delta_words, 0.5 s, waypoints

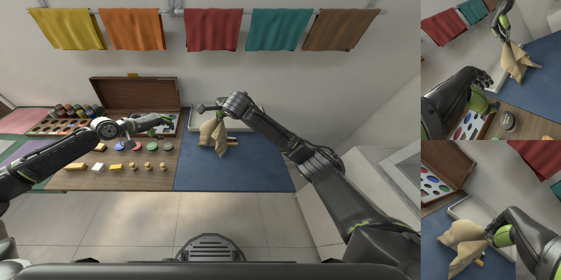R 41 403 486, -3 97 24, -13 -24 96, 0, tips 15 38 124, 22 50 126, 4 49 125, -12 56 121, -27 49 109. L -193 442 431, 30 91 29, -65 42 -63, 46, tips 15 -16 124, 21 -77 125, 4 -77 126, -13 -78 122, -27 -80 109. Base. Head 0 49. Camera 1404, 0 75 66, 100 0 0

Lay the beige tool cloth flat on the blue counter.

R up 14 away 18 tipaway 6 tipleft 1t501508498i499495498m500498499r500500500l499501500 L right 0 tipaway 0 close 1t499501500i500500500m500500500r500500500l500501500 B500500500
